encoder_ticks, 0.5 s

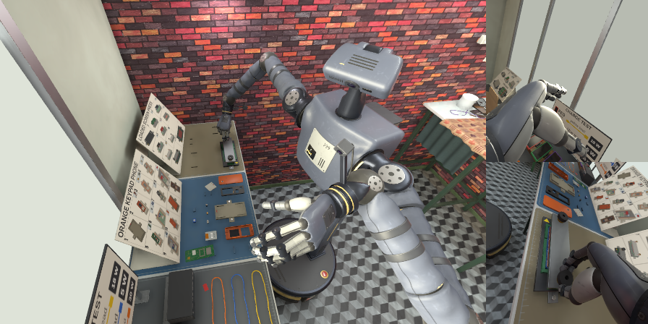R joints 44 102 -97 83 165 -49 -120, 256 -579 909, 0 0 -100, 63 78 0, 22, tips 11 28 124, 24 62 125, 7 66 126, -10 42 56, -22 42 51. L joints 73 67 -33 143 -141 89 -60, 483 245 1409, 80 -46 -38, -58 -73 -35, 96, tips 15 12 123, 21 -106 124, 4 -106 125, -13 -107 122, -28 -104 102. Torso joints 798. Base. Camera 613 428 1805, -29 -63 -72, -91 40 1
2546,3213,947,2996,3924,1496,681,22,11,28,124,24,62,125,7,66,126,-10,42,56,-22,42,51,2881,2814,1673,3679,439,3055,1366,96,15,12,123,21,-106,124,4,-106,125,-13,-107,122,-28,-104,102,798,0,0,2048

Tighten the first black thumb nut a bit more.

2762,3299,762,3124,3907,1739,923,7,25,56,114,21,50,121,5,49,119,-11,43,55,-21,42,51,2883,2807,1668,3677,434,3060,1365,96,15,12,123,21,-106,124,4,-106,125,-13,-107,122,-28,-104,102,798,0,0,2048
